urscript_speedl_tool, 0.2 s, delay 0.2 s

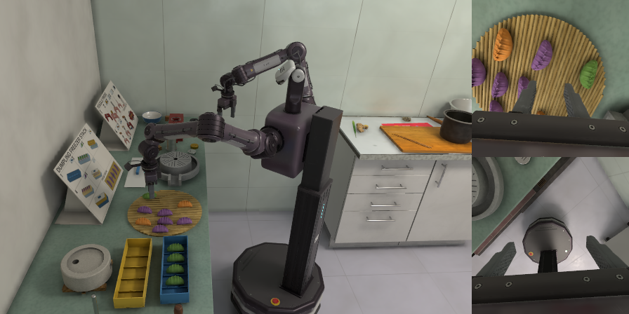R -2 812 1816, 0 100 0, 54 0 84, 110. L -307 961 1334, 0 100 -1, -29 1 96, 42. Base. Camera 1055, 3 50 87, 100 -6 0

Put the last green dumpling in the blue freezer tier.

speedl(in_tool([0.000, 0.000, 0.000, 0.00, 0.00, 0.00]), a=5) # right
rq_move(0) # right
speedl(in_tool([0.005, 0.111, 0.035, 0.00, 0.00, 0.00]), a=5) # left
rq_move(157) # left
set_base([0.000, 0.000, 0.00])
